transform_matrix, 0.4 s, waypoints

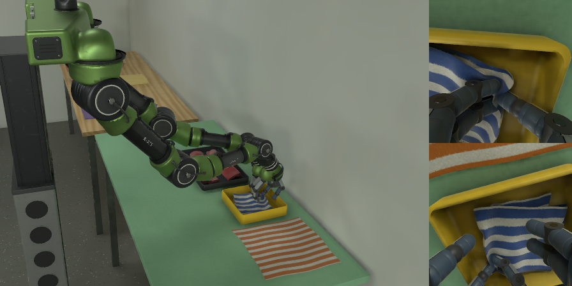R 700 -34 75, -6 13 -99, -99 12 8, 55, tips 0 -37 145, 12 36 147, -12 36 147. L 728 54 27, -3 -13 -99, 100 1 -4, 0, tips 0 5 143, 12 -9 145, -12 -7 146. Base. Camera -41 -1378 1014, 33 84 -43, 94 -35 3
right matrix: -0.129 -0.990 -0.061 0.700 -0.985 0.120 0.128 -0.034 -0.119 0.077 -0.990 0.075; gripper: 0.055; thumb: 0.000 -0.037 0.145; index: 0.012 0.036 0.147; middle: -0.012 0.036 0.147
left matrix: -0.010 0.999 -0.035 0.728 0.992 0.005 -0.127 0.054 -0.127 -0.036 -0.991 0.027; gripper: 0.000; thumb: 0.000 0.005 0.143; index: 0.012 -0.009 0.145; middle: -0.012 -0.007 0.146
base: 0.000 0.000 0.000

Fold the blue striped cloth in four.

right matrix: -0.126 -0.989 -0.075 0.702 -0.985 0.116 0.127 -0.033 -0.117 0.090 -0.989 0.072; gripper: 0.048; thumb: 0.000 -0.033 0.145; index: 0.012 0.032 0.146; middle: -0.012 0.032 0.146
left matrix: -0.010 0.999 -0.034 0.728 0.992 0.005 -0.128 0.054 -0.127 -0.035 -0.991 0.025; thumb: 0.000 -0.005 0.138; index: 0.012 -0.001 0.142; middle: -0.012 0.001 0.142
